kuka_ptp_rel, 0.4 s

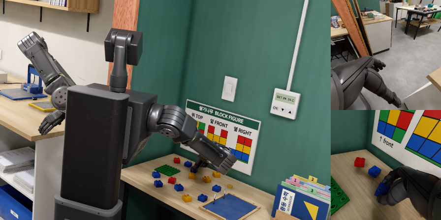R joints 43 41 -54 74 55 -40 37, 629 -225 20, 3 38 -92, 100 -8 0, 31, tips 13 17 105, 20 60 106, 5 61 105, -9 34 55, -18 33 50. L joints -24 130 -4 144 -99 81 51, 289 415 196, 42 40 -82, 85 -48 21, 81, tips 13 10 103, 18 -89 104, 3 -89 105, -11 -90 102, -24 -88 86. Torso joints 704. Base. Camera -1241 -542 790, 93 26 -25, 29 -95 12

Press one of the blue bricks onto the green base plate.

R: PTP_REL {A1 0.04, A2 -0.02, A3 0.00, A4 -0.11, A5 0.11, A6 0.02, A7 -0.12}
R: GRIP(11.8)
R: SET_thumb({thumb_x 1.9, thumb_y 21.9, thumb_z -6.8})
R: SET_index({index_x -0.8, index_y -10.9, index_z -3.3})
R: SET_middle({middle_x 0.0, middle_y -9.8, middle_z -3.6})
R: SET_ring({ring_x 0.1, ring_y -0.1, ring_z -2.6})
R: SET_little({little_x 0.3, little_y 0.0, little_z -2.1})
